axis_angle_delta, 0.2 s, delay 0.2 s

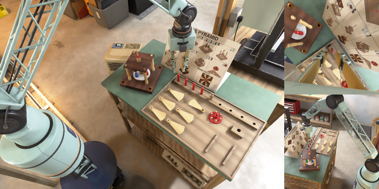R 800 -331 146, -1 1 -100, 71 -71 -2, 38. Base. Camera 194 -720 903, 36 47 -81, 66 -74 -13

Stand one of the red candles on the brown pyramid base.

position: 0.1 -0.3 -2.2; rotation: -0.78 -0.61 0.12 1.1
base: 0.0 0.0 0.0
